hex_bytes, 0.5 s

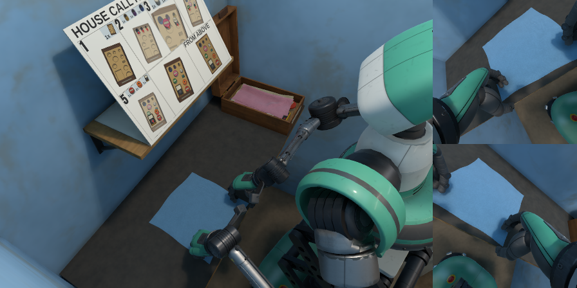R 69 877 495, 7 99 -13, -84 13 52, 45, tips 15 17 124, 24 76 125, 6 78 126, -10 40 66, -21 39 59. L -34 881 328, 21 98 -6, 82 -21 -53, 46, tips 15 -18 124, 24 -78 125, 6 -80 126, -10 -40 66, -21 -39 60. Base. Camera 912, -2 76 65, 100 3 0

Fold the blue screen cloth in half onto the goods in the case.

7E2BA576470681582C8888008008008008008008087F47FD80080080080080080082144972E99180984A8B38008008008008147FF80080E7FF800800800800800800800800800
